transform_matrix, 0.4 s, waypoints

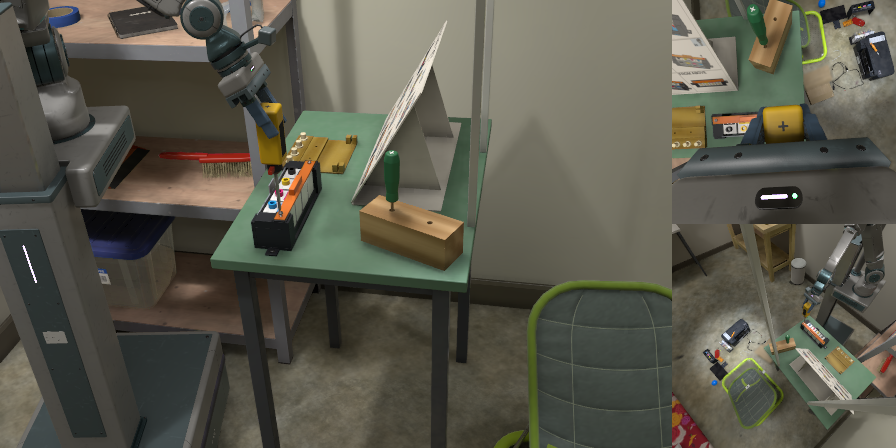R -145 -501 267, -8 -46 -88, -98 17 0, 42. Base. Camera -1382 -698 856, 84 7 -54, 4 -100 -6
matrix: -0.153 -0.985 -0.081 -0.145 -0.869 0.173 -0.464 -0.501 0.471 -0.001 -0.882 0.267; gripper: 0.042
base: 0.000 0.000 0.000

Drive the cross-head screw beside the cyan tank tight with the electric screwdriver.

matrix: -0.152 -0.985 -0.081 -0.145 -0.869 0.172 -0.463 -0.502 0.470 0.000 -0.882 0.258; gripper: 0.032
